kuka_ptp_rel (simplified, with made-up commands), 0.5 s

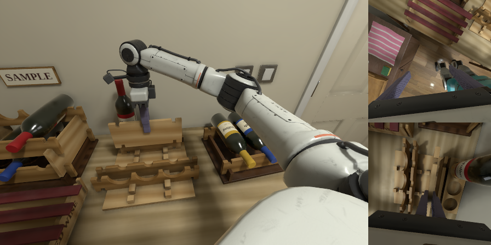R joints 90 36 -73 68 83 -105 -25, 572 -278 170, 0 0 -100, 82 -57 0, 12. L joints -10 126 44 110 135 -103 42, 320 300 358, 0 0 -100, 0 -100 0, 128. Torso joints 385. Base. Head -43 34. Camera 135 -60 513, 61 -56 -56, -68 -73 0

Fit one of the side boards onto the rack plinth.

R: PTP_REL {A1 1.52, A2 -0.63, A3 0.63, A4 -1.08, A5 0.22, A6 -1.76, A7 -0.34}
R: GRIP(0.0)
